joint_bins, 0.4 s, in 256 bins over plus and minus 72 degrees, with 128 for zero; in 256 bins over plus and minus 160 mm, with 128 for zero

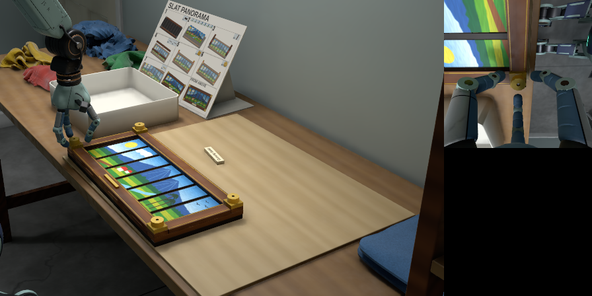R joints -16 0 136 -5 34 -129, 281 85 867, 0 0 -100, -85 52 0, 50, tips 0 -33 147, 28 16 146, -29 16 146. Torso joints 177. Base. Camera -250 -1373 1561, 51 75 -43, 83 -55 2

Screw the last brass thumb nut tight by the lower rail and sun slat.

128 128 128 128 128 128 66 128 131 128 125 127 128 131 127 128 128 128 128 128
